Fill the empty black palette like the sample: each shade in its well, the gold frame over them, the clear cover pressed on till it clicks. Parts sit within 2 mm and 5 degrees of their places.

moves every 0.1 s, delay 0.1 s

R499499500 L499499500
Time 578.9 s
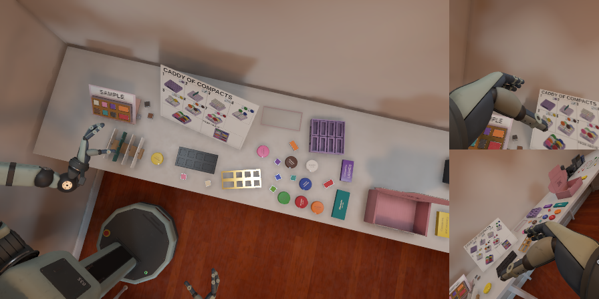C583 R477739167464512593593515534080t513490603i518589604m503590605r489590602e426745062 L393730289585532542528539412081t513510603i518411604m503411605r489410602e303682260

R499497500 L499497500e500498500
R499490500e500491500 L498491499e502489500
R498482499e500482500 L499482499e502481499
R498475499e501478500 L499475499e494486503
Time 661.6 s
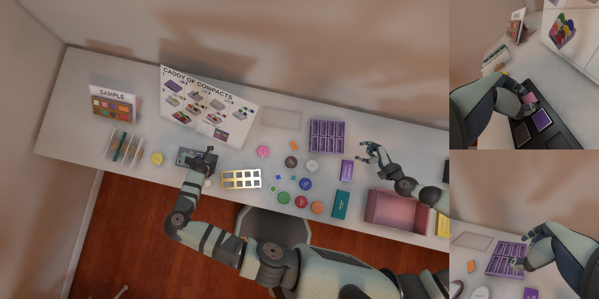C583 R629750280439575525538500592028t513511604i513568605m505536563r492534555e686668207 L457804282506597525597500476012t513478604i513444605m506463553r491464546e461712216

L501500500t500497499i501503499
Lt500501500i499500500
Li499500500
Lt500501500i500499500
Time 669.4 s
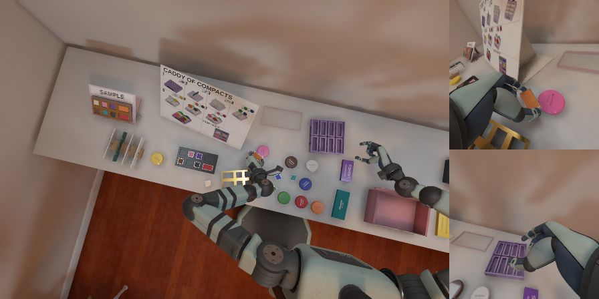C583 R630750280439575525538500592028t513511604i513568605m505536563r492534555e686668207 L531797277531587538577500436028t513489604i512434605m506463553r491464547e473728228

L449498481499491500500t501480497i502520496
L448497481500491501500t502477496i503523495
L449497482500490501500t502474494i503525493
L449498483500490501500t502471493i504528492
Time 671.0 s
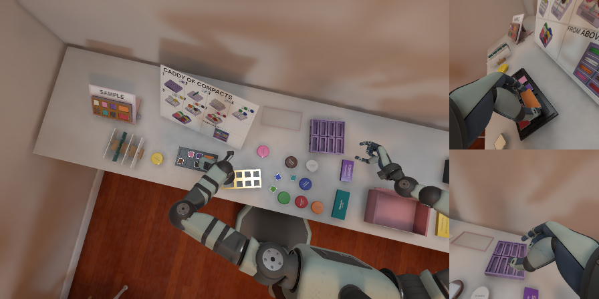C583 R630751281439575525538500592028t513511604i513568605m505536563r492534555e686668208 L479800277505597526598500479027t513488605i514434605m506462553r491463547e466713226

L501506498t500485498i500515498
L500502497t501486498i501514498
hold
L501500500
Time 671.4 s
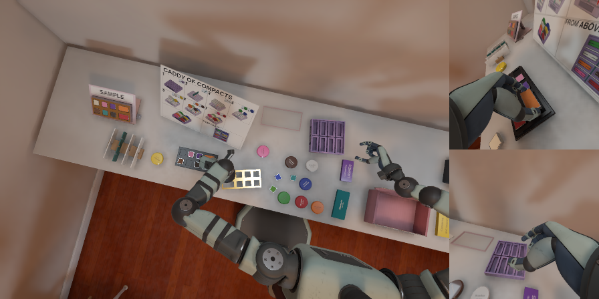C583 R629750280439575525538500592028t513511604i513568605m505536563r492534555e686668207 L478802277505597525598500479028t513489605i512434606m506462553r491463547e467714226

Lt501485498i501516497
Lt501482497i501519496
Lt501479496i502522495
Lt502475495i503524494
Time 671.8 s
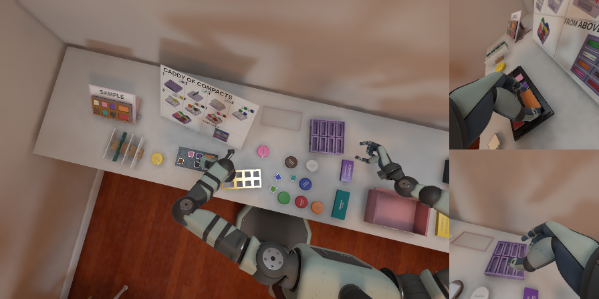C583 R630750280439575525538500592028t513511604i513568605m505536563r492534555e686668207 L479802277505597525598500479028t513489605i512434605m506462553r491463547e467714226

Lt502473494i504527493
Li504526493
Lt501482497i502518497
Lt501486498i501514498
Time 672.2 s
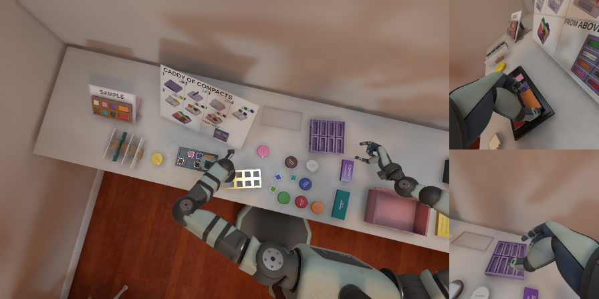C583 R629750280439575525538500592028t513511604i513568605m505536563r492534555e686668207 L479802277505597525598500479028t513489605i513434605m506462553r491463547e467714226

L501499499
hold
Lt501485498i502516498
L501499499t501481497i502519496
Lt502478496i503522495
Lt501480496i502521495
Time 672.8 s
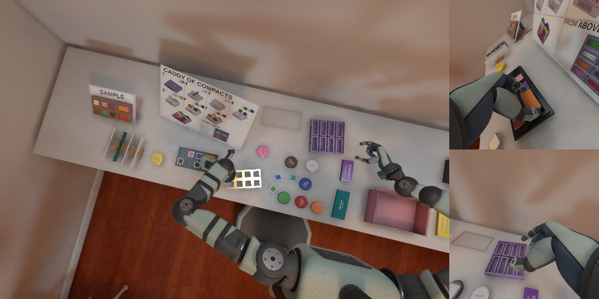C583 R629750280439575525538500592028t513511604i513568605m505536563r492534555e686668207 L479802277505597525598500479028t513489605i512434605m506462553r491463547e467714226

L501501498500501500500t501486498i502514498r500500499
L502504497500502500500t501483497i502516497
L501505498t501479496i502519496
L501504501t501481497i502518497
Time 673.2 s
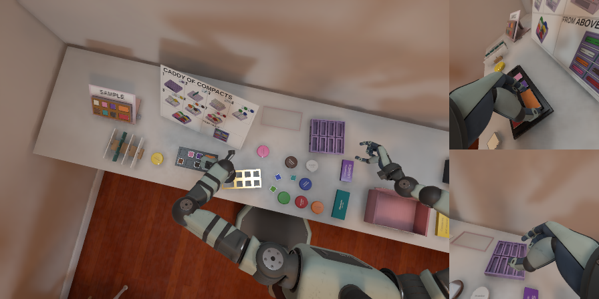C583 R629750280439575525538500592028t513511604i513568605m505536563r492534555e686668207 L479804277506597525597500478028t513489604i513434605m506462553r491463546e467714226

Lt500492499i500508499
Lt500501500i501500500
Li500499500
Lt500501500
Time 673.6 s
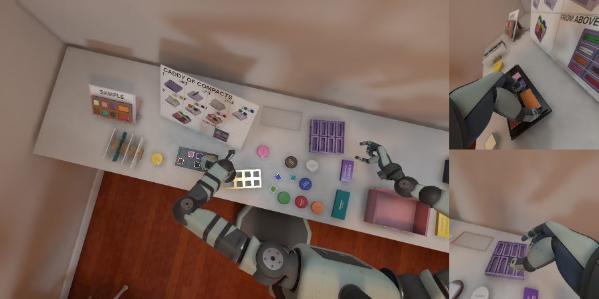C583 R629750280439575525538500592028t513511604i513568605m505536563r492534555e686668207 L479804277506597525597500477030t513491604i512433605m506462553r491463546e467715227

Lt500501500i500499500
Lt500502500i500498500
Lt500505500i500496500
Lt500503500i500496500m500500501r500500501
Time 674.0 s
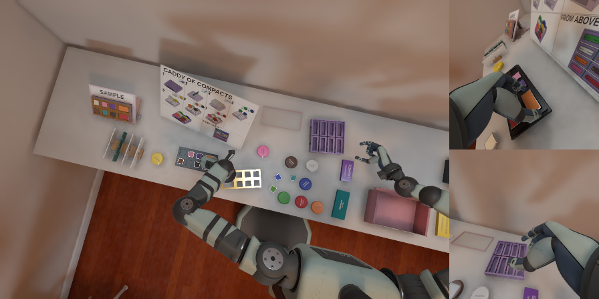C583 R629750280439575525538500592028t513511604i513568605m505536563r492534555e686668207 L479804277506597525597500477033t513492605i512431606m506462553r491463546e467715227

Lt500501500i500498500m500501505r500501504
Lt500499500m500502506r500501505
Lm500501506r500502507
Lm500500505r500502506
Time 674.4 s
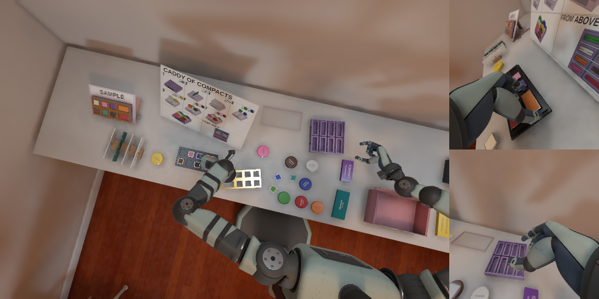C583 R630750280439575525538500592028t513511604i513568605m505536563r492534555e686668207 L479804277506597525597500478035t513494604i512428606m506464557r492464550e467714227

Lr500501504
Lm500499503
Lr500500501
L501493499
L502485499501501500500t499499500
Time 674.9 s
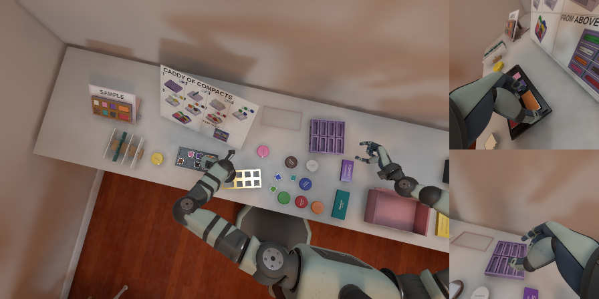C583 R630750280439575525538500592028t513511604i513568605m505536563r492534555e686668207 L479804277506597525597500478035t513494605i512428606m506463562r492466555e467714227

L509480496504504499500i500501500
L518480493507508497500t500491500i501509500m500500499r500500499
L522486492509511496500t500498500i500501500m499500500r500501500
L523494492509511496500i500500499r500501500
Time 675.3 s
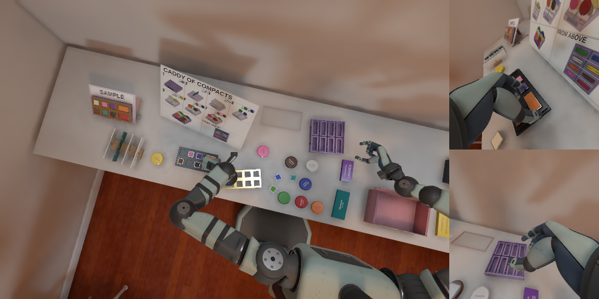C583 R629750280439575525538500592028t513511604i513568605m505536563r492534555e686668207 L483797276509595530596500472033t512492605i513430606m506463562r492466555e465711223

L523498492508511496500t500492499i500508499m500500499r500500499
L523499492507511497500t500499500i500502500m500501500r500499500
L522499492506510498500t500497500i500504500
L522499493505510498500i500498500m500500501r500500501
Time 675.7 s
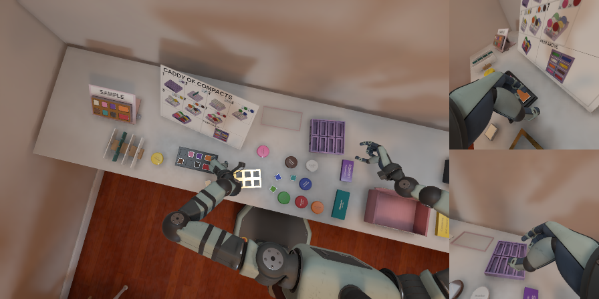C583 R630750280439575525538500592028t513511604i513568605m505536563r492534555e686668207 L493796274520590538590499456023t513486604i513437605m505463562r492466555e460708215

L525499492504512498500
L530499491504515498500i500499500
L534498490503517498500
L537498490503518499500i500501500e506518508
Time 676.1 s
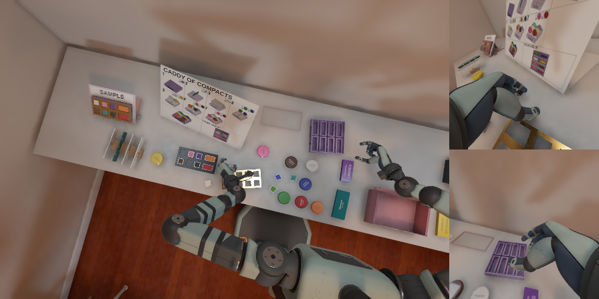C583 R630750280439575525538500592028t513511604i513568605m505536563r492534555e686668207 L505796270529587539580499440025t513486604i513435605m505463563r492466556e460710214

L539498489502519500500e506519506
L540498488501519500500e506516507
L540498489501519500500
L540498489501519500500
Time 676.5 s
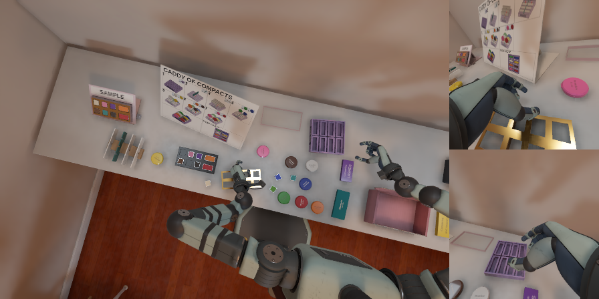C583 R630750280439575525538500592028t513511604i513568605m505536563r492534555e686668207 L522795266540586531561500421024t513486604i513435605m505463563r492466556e463717216

L541499488500520500500
L541498488500520500500
L541498488500519501500
L541499488500519501500
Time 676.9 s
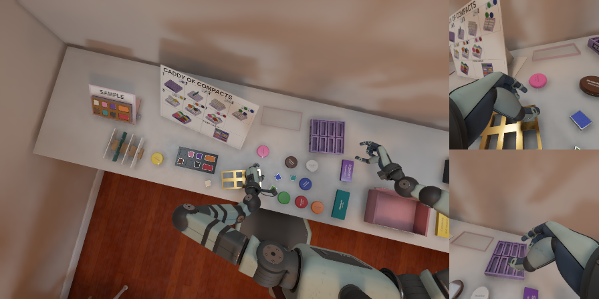C583 R630750280439575525538500592028t513511604i513568605m505536563r492534555e686668207 L541794261548586517532500405024t513486604i513436605m505463563r492466556e467723222

L541499488500519500500
L541499488500519500500e510507513
L541499488500519500500
L539500488500519500500
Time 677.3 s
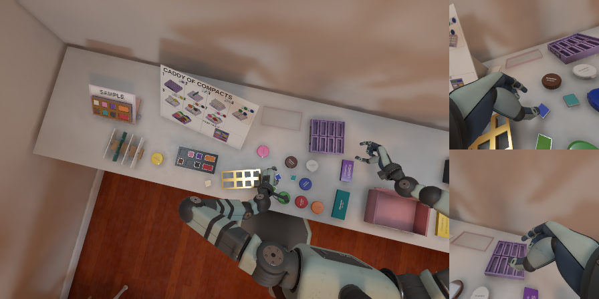C583 R630750280439575525538500592028t513511604i513568605m505536563r492534555e686668207 L557794256550587504508500400024t513486604i513436605m505463563r492466556e471726227

L537503489500518500500
L532509490500515500500
L524513492500511500500
L512513496500506500500
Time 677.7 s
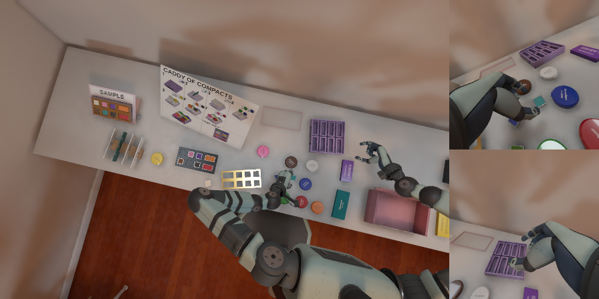C583 R630750280439575525538500592028t513511604i513568605m505536563r492534555e686668207 L573796252549587491482500402024t513486604i513436605m505463563r492466556e478729234

L503511498
L500507499
hold
hold
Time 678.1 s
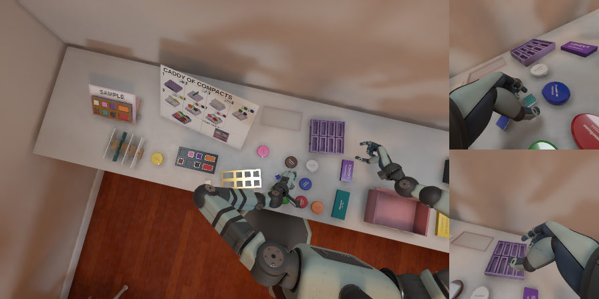C583 R630750280439575525538500592028t513511604i513568605m505536563r492534555e686668207 L576801251549587489477500403024t513486604i513436605m505463563r492466556e481732236

L500500499
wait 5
L499500499
hold
hold
hold
L501504502500498500500t500499500e502506498
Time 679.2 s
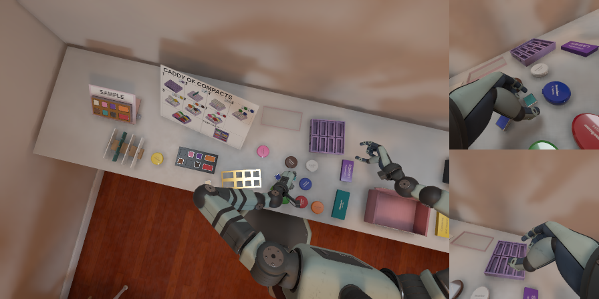C583 R630750280439575525538500592028t513511604i513568605m505536563r492534555e686668207 L576801251549587489477500403024t513486604i513436605m505463563r492466556e481732236

L502508505500496500500t500492499i500507499m500500499r500500499e505509499
L502511505500495500500t500499500i500501500m500500499r501500500
L502511505500496500500t500494500i500505500r500500499
L501510503500498500500t500502501i500498501m500500501r500500501
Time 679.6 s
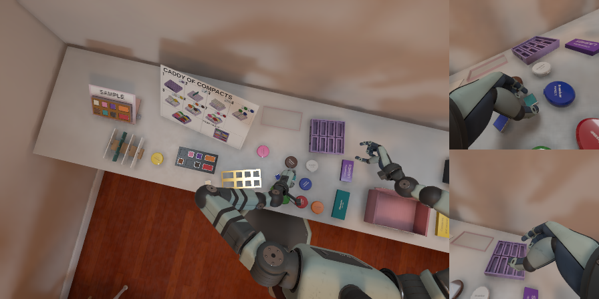C583 R630750280439575525538500592028t513511604i513568605m505536563r492534555e686668207 L576804253549587491482500402018t513482604i513439605m505463562r492466555e483735236

L501508501t500499500i500500501m500500501
L500505499t500497500i500503500
L499503499t500494500i500506500
Li500506500
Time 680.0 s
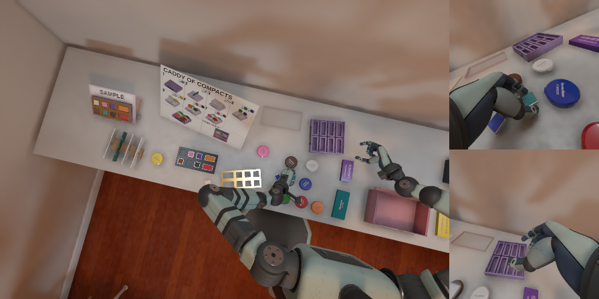C583 R630750280439575525538500592028t513511604i513568605m505536563r492534555e686668207 L577808254550586492484500401019t513482605i513439606m505463563r492466556e484736236

Li500506500
Lt498494500i500506500
Lt499497499i500503499
L500502499t499486496i501512496m500500499r500500498
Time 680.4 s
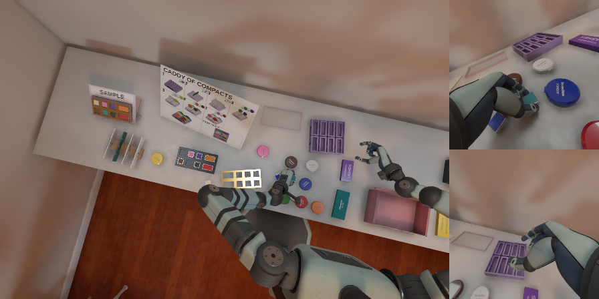C583 R630750280439575525538500592028t513511604i513568605m505536563r492534555e686668208 L577808254550586492484500401014t514481605i513444606m505463563r492466556e484736236

L500496499t501475491i504521491m500500497
L497487499501499500500t502469488i505526488r500500497
L484480500501494500500t502474490i504523490m500500497
L469478501500489500500t501483495i500516494m500500497r500500498
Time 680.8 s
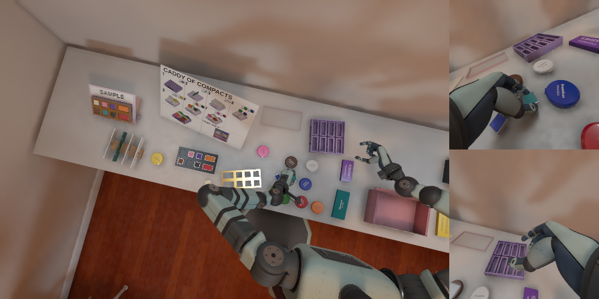C583 R630751280439575525538500592028t513511604i513568605m505536563r492534555e686668207 L576806254550587492484500401011t513478604i515446605m505463560r492466554e483735236

L456484502500485500500t501487497i502512497r500500498
L449491504500482500500m500500497r500500498
L448496504500481500500t501485496i502514496r500500498e477487475
L448497504500481500500t502482495i503517494m500500497r500500498e479486475
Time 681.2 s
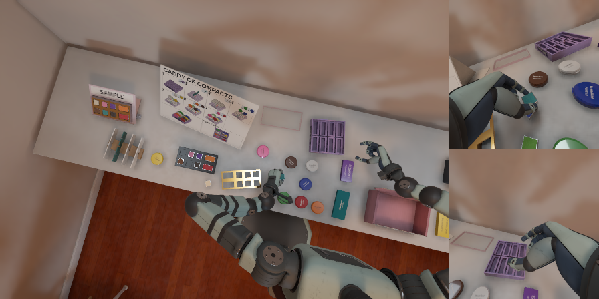C583 R630750280439575525538500592028t513511604i513568605m505536563r492534555e686668207 L559799256550587503505500400012t513478605i512445606m505463557r492466551e473728229

L448497504500481500500t502480493i503520492r500500498
L448497505500481500500t501487497i502513496m500500498r500500498
L448498505500481500500m500499498r500499498
L448497504500481500500
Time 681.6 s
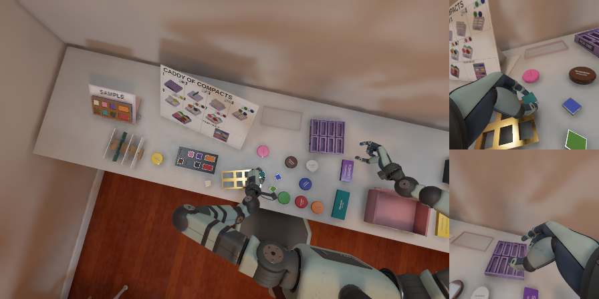C583 R630750280439575525538500592028t513511604i513568605m505536563r492534555e686668207 L536797259547587516533500406011t513478604i512445605m505463554r492466549e465721219

L448497504500481500500t501486496
L448497505500481501500
L449497505500481501500r500499499
L449496505500481500500
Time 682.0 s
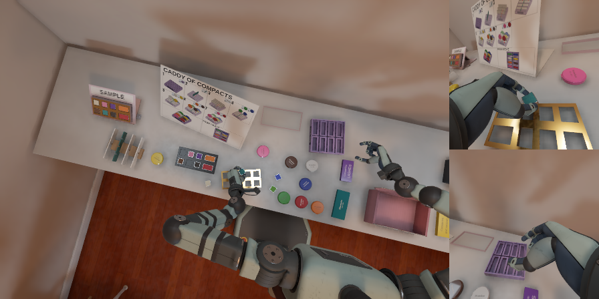C583 R630750280439575525538500592028t513511604i513568605m505536563r492534555e686668207 L513797261541587528558500419012t513478605i513445605m505462553r492465548e460711211

L449496505500481501500
L449497505499481501500
L450497505498482501500
L451497506497482502500t501485496i502514496e499485489
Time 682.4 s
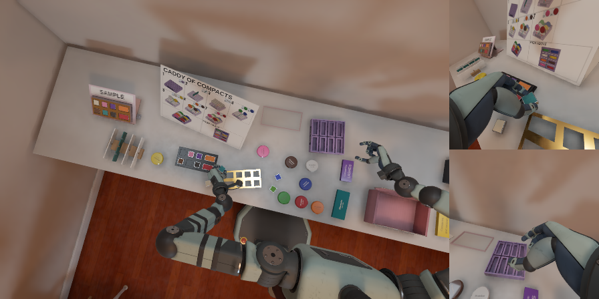C583 R630750280439575525538500592028t513511604i513568605m505536563r492534555e686668207 L491795264530587538579500438012t513478605i513445605m505462553r492464547e457703204

L452497507495482503500t502485496e500489494
L454498507493483503500e500496499
L459498508491485504500t502482495i503517494
L465500508490487504500t502480494i504520493
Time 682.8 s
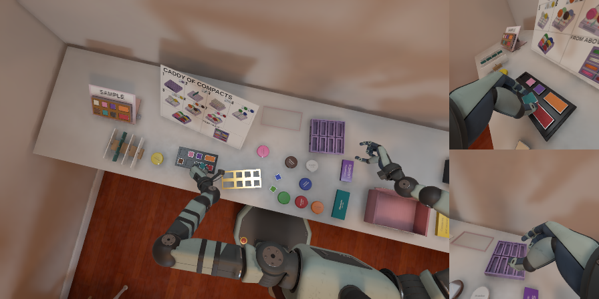C583 R629750280439575525538500592028t513511604i513568605m505536563r492534555e686668208 L467795268515592537593499463012t514478605i512445605m505462553r492464547e457698201

L471506507490488504500t502477492i504522491
L477513505491490503500t502475490i504525489
L487515503494495502500t502472489i503527487
L496513500t502476491i504524490
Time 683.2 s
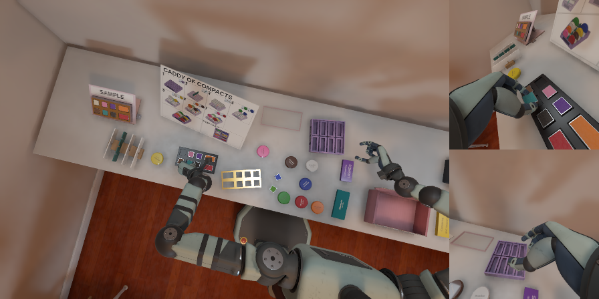C583 R629750280439575525538500592028t513511604i513568605m505536563r492534555e686668208 L455797271507596528597500478011t514478604i513445605m505462553r492464547e458702207

L500508498499500501500t501484495i502516494r500499500
L501503498t501487497i501513496
hold
Li502513496
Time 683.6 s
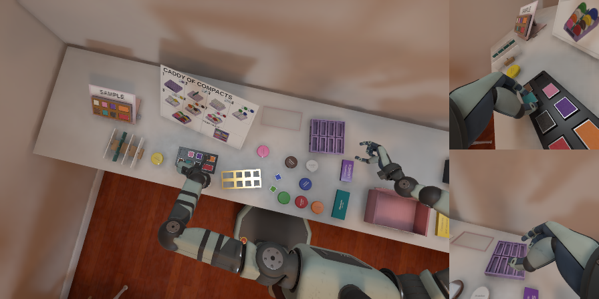C583 R629750280439575525538500592028t513511604i513568605m505536563r492534555e686668207 L454802271505597525598500479012t514478604i513445605m505462553r492464547e459705210

L501500499
hold
hold
hold
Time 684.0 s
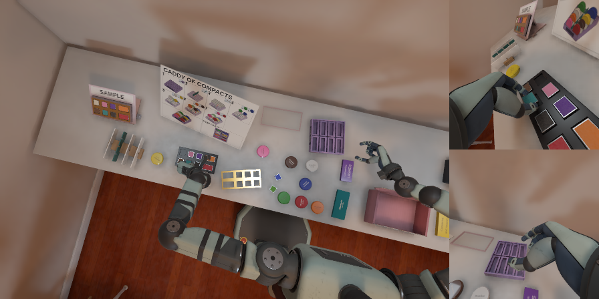C583 R629750280439575525538500592028t513511604i513568605m505536563r492534555e686668207 L454802271505597525598500479012t514479605i513445605m505462553r492463547e459705210

hold
hold
L501498499
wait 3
L501500499500502500500
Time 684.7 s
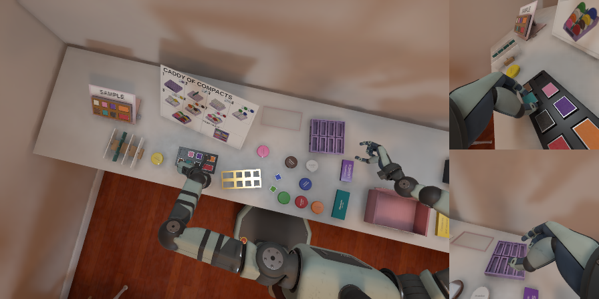C583 R629750280439575525538500592028t513511604i513568605m505536563r492534555e686668207 L454802271505597525598500479012t514479605i513445605m505462553r492463547e459705210

L501501500500503500500
L501503500
L501504500501502500500
L501503500
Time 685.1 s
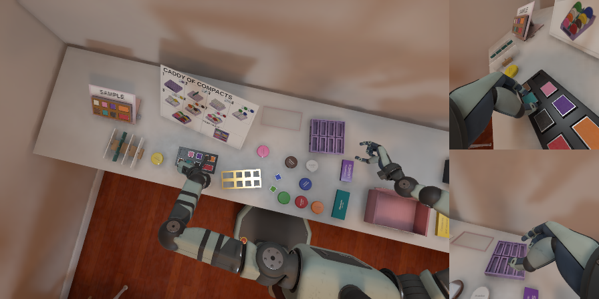C583 R629750280439575525538500592028t513511604i513568605m505536563r492534555e686668207 L455803271506597525597500476012t514479605i513445605m505462553r492463547e459705210

L501501501t500490497i501510497
Lt500496499i500503499
L501500500t500501500i500499500
hold
